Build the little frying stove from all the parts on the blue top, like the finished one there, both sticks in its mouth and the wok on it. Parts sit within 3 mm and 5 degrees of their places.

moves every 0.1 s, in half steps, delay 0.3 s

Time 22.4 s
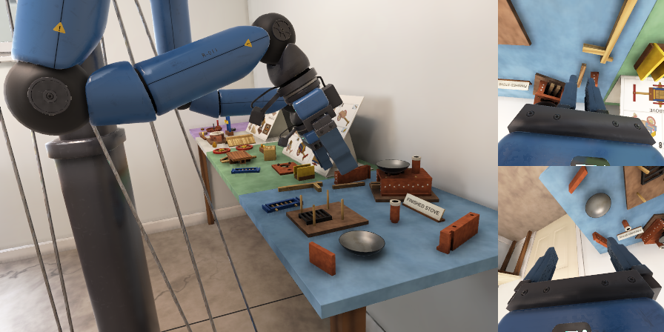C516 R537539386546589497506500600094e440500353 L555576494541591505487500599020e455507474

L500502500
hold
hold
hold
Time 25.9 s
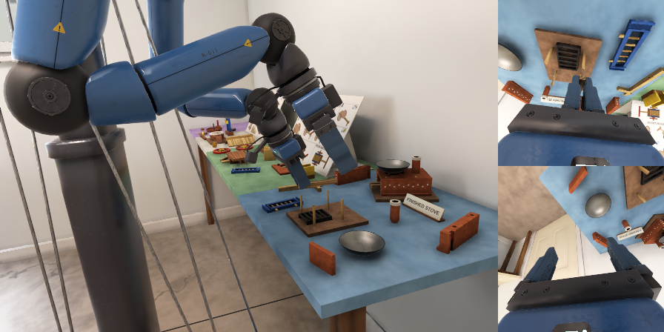C516 R537539386546589497506500600094e440500353 L526572444540591510476500597011e443504489

L497526497
L498512499
hold
hold
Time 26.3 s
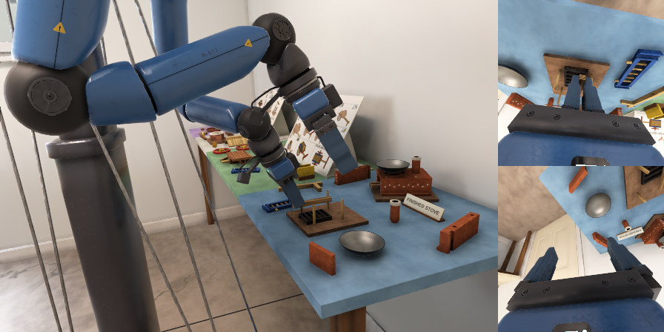C516 R537539386546589497506500600094e440500353 L524581440540591511475499597011e446505488

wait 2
L502506501
L502514501
L500516500
L500516500
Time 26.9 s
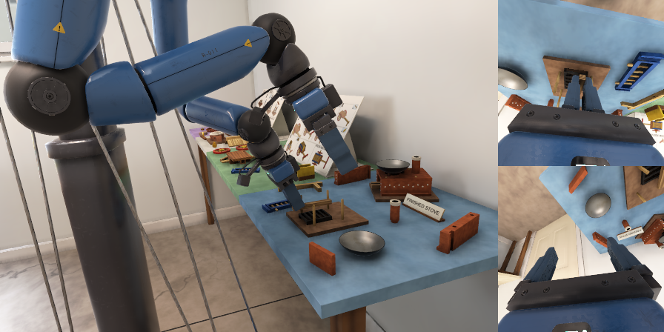C516 R537539386546589497506500600094e440500353 L524581440539591511475500597011e446505488

L501512498
L501508498499500502503
L500504500
L499502502500500500500
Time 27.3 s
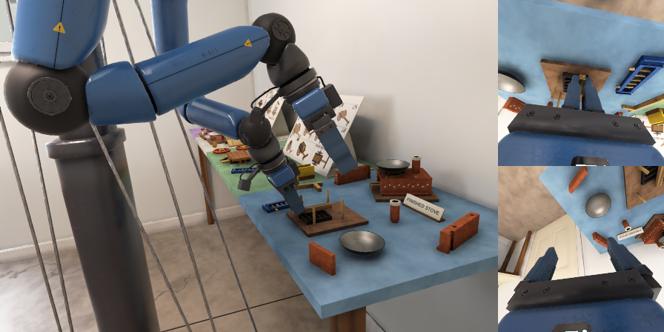C516 R537539386546589497506500600094e440500353 L524585441539591511475499597011e447505487

hold
hold
hold
hold
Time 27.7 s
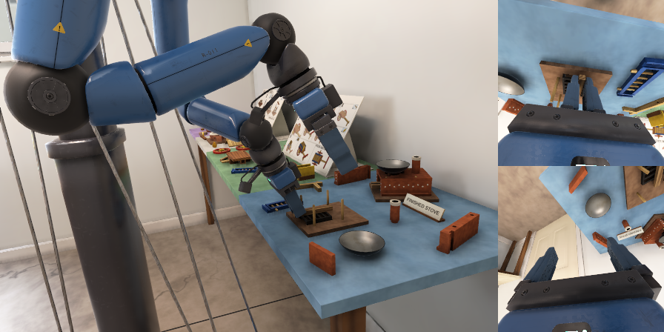C516 R537539386546589497506500600094e440500353 L524586440539591510475500597014e447505487

hold
L494486498
L487470497
L483454499
L484444507500500500505
L502452535
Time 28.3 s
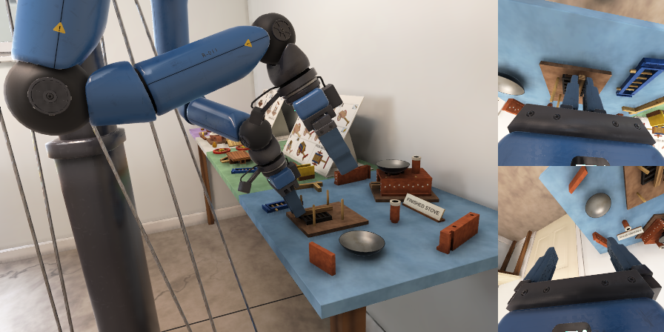C516 R537539386546589497506500600094e440500353 L523584440539591510475500597014e446505488

L526464566
L543476589500498500500
L549486604500494500500
L548492614501490498500
